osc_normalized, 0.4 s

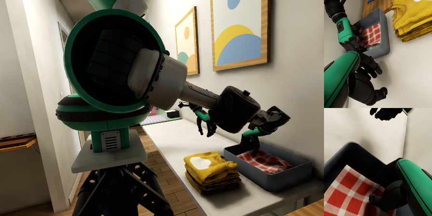R 567 19 50, 0 4 -100, -3 100 4, 24, tips 15 27 124, 21 67 125, 4 67 125, -12 67 122, -28 68 110. L 446 205 107, 0 0 -100, -36 93 0, 30, tips 15 -24 124, 21 -69 125, 4 -69 126, -13 -70 121, -27 -72 109. Base. Camera 12 -543 408, 26 95 -16, 96 -27 -9

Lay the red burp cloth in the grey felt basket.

[-0.012, -0.022, 0.268, -0.009, -0.002, -0.013, 0.50, 0.000, 0.000, 0.000, 0.000, 0.000, 0.000, 0.000, 0.000, 0.000, 0.000, 0.000, 0.000, 0.000, 0.000, 0.000, 0.000, 0.000, 0.000, 0.000, 0.000, 0.000, 0.38, 0.000, 0.000, 0.000, 0.000, 0.000, 0.000, 0.000, 0.000, 0.000, 0.000, 0.000, 0.000, 0.000, 0.000, 0.000, 0.000, 0.000, 0.000]
